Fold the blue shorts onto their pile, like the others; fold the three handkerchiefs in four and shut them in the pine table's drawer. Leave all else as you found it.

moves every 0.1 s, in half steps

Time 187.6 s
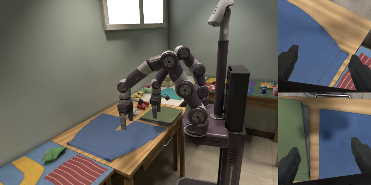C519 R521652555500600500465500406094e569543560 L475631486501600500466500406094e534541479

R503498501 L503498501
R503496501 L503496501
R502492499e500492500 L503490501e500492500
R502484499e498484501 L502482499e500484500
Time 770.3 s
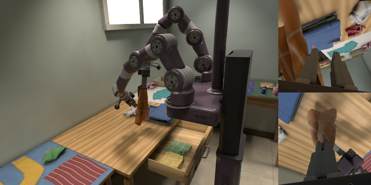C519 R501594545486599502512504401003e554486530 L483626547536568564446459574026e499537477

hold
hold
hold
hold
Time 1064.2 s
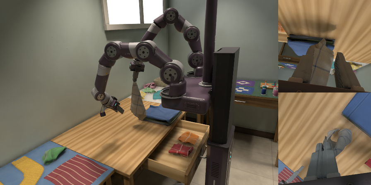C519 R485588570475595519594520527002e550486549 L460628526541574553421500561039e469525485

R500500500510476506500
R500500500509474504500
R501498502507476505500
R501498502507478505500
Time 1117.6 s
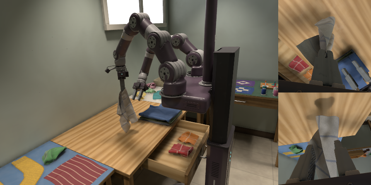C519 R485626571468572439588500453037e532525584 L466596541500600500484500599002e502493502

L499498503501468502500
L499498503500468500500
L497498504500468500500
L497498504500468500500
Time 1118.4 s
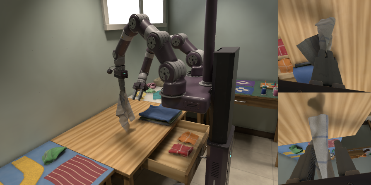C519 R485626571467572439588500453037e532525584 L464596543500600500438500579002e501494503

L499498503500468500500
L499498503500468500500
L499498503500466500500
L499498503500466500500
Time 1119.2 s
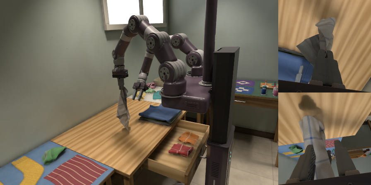C519 R485626571467572439588500453037e532525584 L463596545500600500408500539002e500495504

L499498503502466499500
L499498503500466500500
L499498503500468500500
L499498503500468500500
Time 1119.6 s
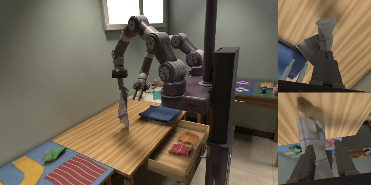C519 R485626571467572439588500453037e532525584 L463596546500600500401500515002e500496505

L499498503500468500500
L499498503500468500500
L499498503500466500500
L499498503500468500500
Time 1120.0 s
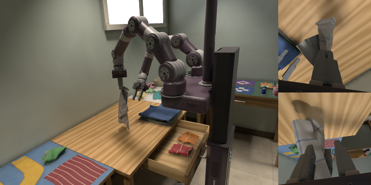C519 R485626571467572439588500453037e532525584 L462596547500600500401500489002e499496505

L498498501500472500500
L498498501500474500500
L500498500503480501500
L502498499503488501500
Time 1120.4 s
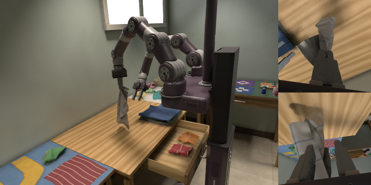C519 R485626571468572439588500453037e532525584 L462596547500600500404500473002e499497506

L502498499500494500500
hold
hold
hold
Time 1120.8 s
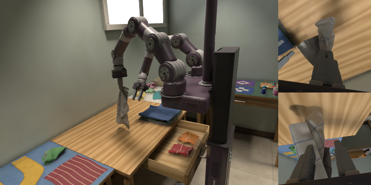C519 R485626571468572439588500453037e532525584 L462596548500600500404500471002e499497506

hold
hold
hold
hold
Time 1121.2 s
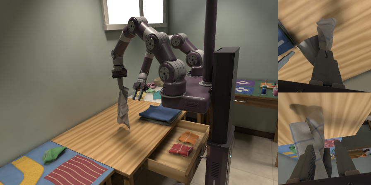C519 R485626571467572439588500453037e532525584 L462596548500600500404500471002e499497506

hold
hold
hold
hold
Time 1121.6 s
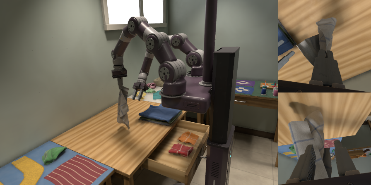C519 R485626571468572439588500453037e532525584 L462596548500600500404500471002e499497506

hold
hold
hold
hold
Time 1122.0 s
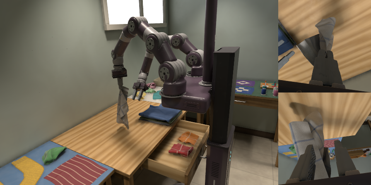C519 R485626571468572439588500453037e532525584 L462596548500600500404500471002e499497506

hold
hold
hold
hold
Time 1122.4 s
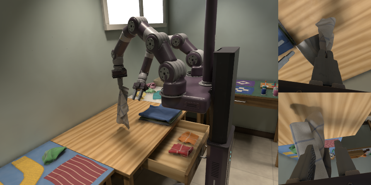C519 R485626571467572439588500453037e532525584 L462596548500600500404500471002e499497506

hold
hold
hold
hold
hold
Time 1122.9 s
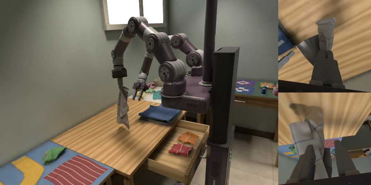C519 R485626571468572439588500453037e532525584 L462596548500600500404500471002e499497506

hold
hold
hold
hold
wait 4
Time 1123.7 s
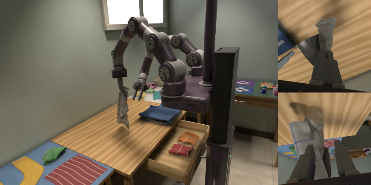C519 R485626571467572439588500453037e532525584 L462596548500600500404500471002e499497506

hold
hold
hold
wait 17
R497498490
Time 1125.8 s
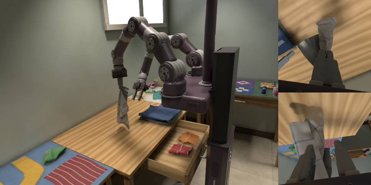C519 R485626571468572439588500453037e532525584 L462596548500600500404500471002e499497506

R493496481498500501500
R487496470496500502500
R484494463497502504497
R482494460497502504500
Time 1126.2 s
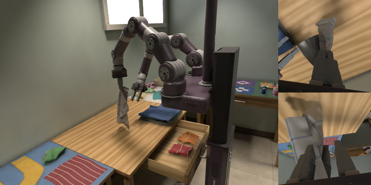C519 R482626566466570438588500452036e531525581 L462596548500600500404500471002e499497506

R482492460496502502500
R481492462496502502500
R481494462496502502500
R481494462496502502500
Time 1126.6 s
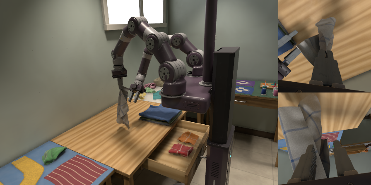C519 R478624557465568436587500451034e528524576 L462596548500600500404500471002e499497506

R483492462496502504497
R485494465
R487494470496502502500
R490496476
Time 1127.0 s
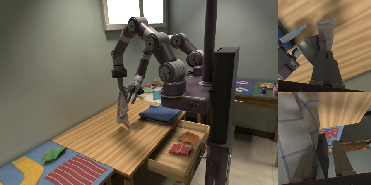C519 R474623550463566435587500450031e526525572 L462596548500600500404500471002e499497506

R494496483
hold
R501498497
hold
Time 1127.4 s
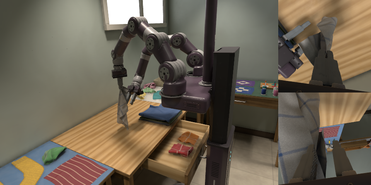C519 R473623548462566435587500450031e526525571 L462596548500600500404500471002e499497506

hold
hold
hold
hold
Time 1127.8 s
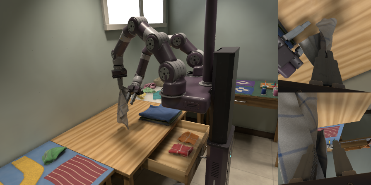C519 R473623548462566435587500450031e526525571 L462596548500600500404500471002e499497506

hold
hold
hold
hold
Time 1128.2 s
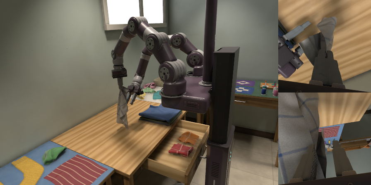C519 R473623548462566435587500450031e526525571 L462596548500600500404500471002e499497506

hold
hold
hold
hold
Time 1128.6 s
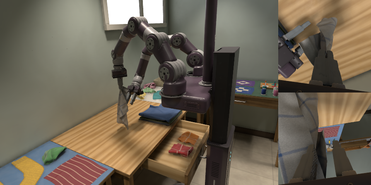C519 R473623548462566435587500450031e526525571 L462596548500600500404500471002e499497506

hold
hold
R503500501500500500493
R504504500
R502508495
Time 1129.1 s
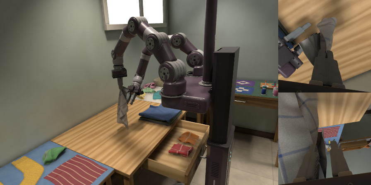C519 R473624548462566435587500450024e526525571 L462596548500600500404500471002e499497506

R496512488
R492514484
R491514482
R493514481
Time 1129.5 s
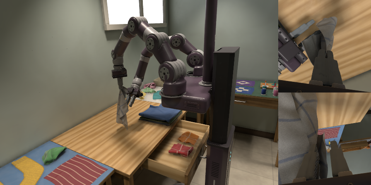C519 R471627545463566435587500450024e524528569 L462596548500600500404500471002e499497506

R494514483
R492514484
R493514486
R494510487
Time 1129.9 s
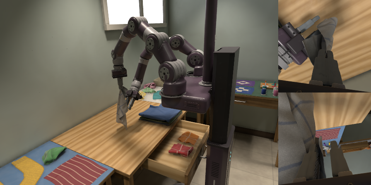C519 R469631542463566435587500450024e522531567 L462596548500600500404500471002e499497506

R496506491
R499504494
hold
hold
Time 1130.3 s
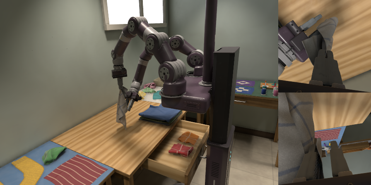C519 R468632541462566435587500450024e521533567 L462596548500600500404500471002e499497506

hold
hold
hold
hold
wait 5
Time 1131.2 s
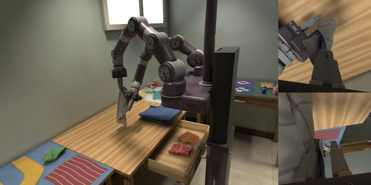C519 R468632541462566435587500450024e521533567 L462596548500600500404500471002e499497506

R500500500500500500490
R496502500500500500476
R494500501
R496498502
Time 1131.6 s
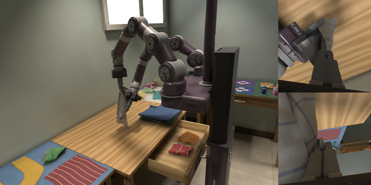C519 R467632541462566435587500450006e521533567 L462596548500600500404500471002e499497506

hold
R502500499
hold
hold
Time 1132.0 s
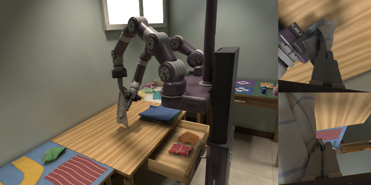C519 R467632541462566435587500450006e521534567 L462596548500600500404500471002e499497506

R502498499
hold
hold
hold
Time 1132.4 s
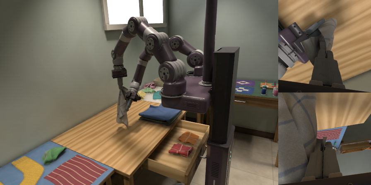C519 R467632541462566435587500450006e521534567 L462596548500600500404500471002e499497506

hold
hold
hold
hold
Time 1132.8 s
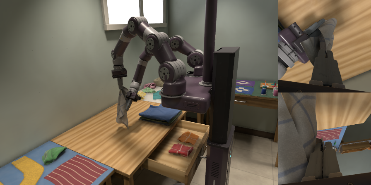C519 R467632541462566435587500450006e521534567 L462596548500600500404500471002e499497506

hold
hold
hold
hold
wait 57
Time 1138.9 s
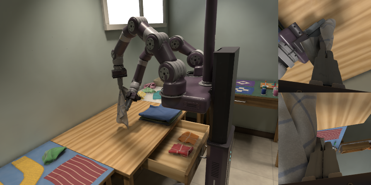C519 R467632541462566435587500450006e521534567 L462596548500600500404500471002e499497506

hold
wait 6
R504498503502500499500 L500498496500492500500
R507496505505500497500 L499498494502486499500
R509494509509500496500 L500498491502478499500
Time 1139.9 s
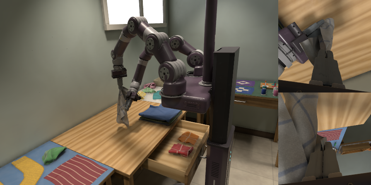C519 R467632542463567436587500450006e521533567 L461596547500600500406500466002e499497505

R508492512513500494500 L499498489501472497500
R511492513513500494500 L497500490501470497500
R511492513513500494500 L497500490502470499500
R509492513512500492500 L496500488502470499500
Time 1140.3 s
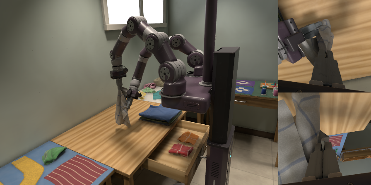C519 R469631545466574442586500450006e522528566 L460596545501600502416502446002e498496504

R508490512513502491500 L496500488503470496500
R510490511513502491500 L497500490503468496500
R512492510512500492500 L499500489502470499500
R510492511512500492500 L499500489503470496500
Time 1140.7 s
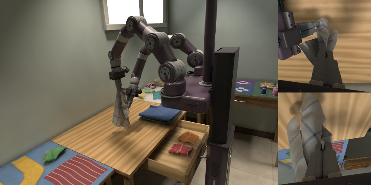C519 R471629547470580449586499449006e523523564 L459596543503600503429504430002e497496502

R509490513513500494500 L498500492503470496500
R508490512513500494500 L498502492503470496500
R508490512513500491500 L500502491504470494500
R508488512513500491500 L499504489504470494500
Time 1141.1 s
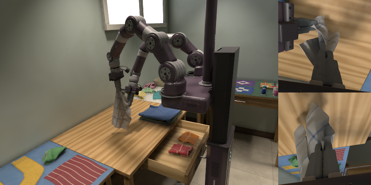C519 R472627551475587458586499449006e523519563 L459597541505600507449508414002e496496501

R510488511512500492500 L499504489504470494500
R510488511513500494500 L500504491504472494500
R508488512513502494500 L501504493504472494500
R507488510512500492500 L501504493504470494500
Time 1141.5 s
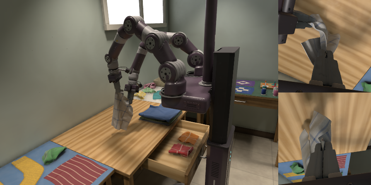C519 R474625553480592466585500448006e524514561 L458598539508599511470513405002e494496499

R507488510513500491500 L499504494504470494500
R509488509513500491500 L498504492504470494500
R507488510513500494500 L500504491503470492500
R507488510513500494500 L503504492504472489500
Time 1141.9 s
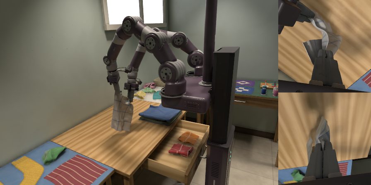C519 R475623556485596475585499448006e524511559 L458600538510598515494516401002e493496497

R506486508512502492500 L503504492504472489500
R506486508512502492500 L501506493502472490500
R507488510512500492500 L502506495502472490500
R507488510513500494500 L502506495502470490500
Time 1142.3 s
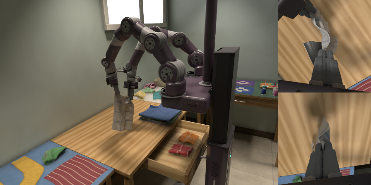C519 R476620558491598483585499447006e524509557 L458601537514597520516517403002e491497496

R506486508513500494500 L502506495502470490500
R506486508512500492500 L502504495503472492500
R506486508512500492500 L502504495503472492500
R505486506513500494500 L503506496502472490500
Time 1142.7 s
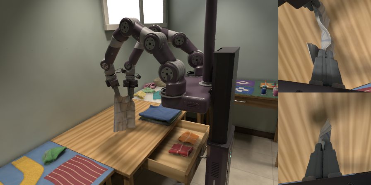C519 R477617560496600492585499447006e524507555 L458603536516596525539517409002e489498495

R504484507513502494500 L504508496499472489500
R504484509512502492500 L504508496497472490500
R506484508513500491500 L503506496497470490500
R505486506513500491500 L503508496499470489500
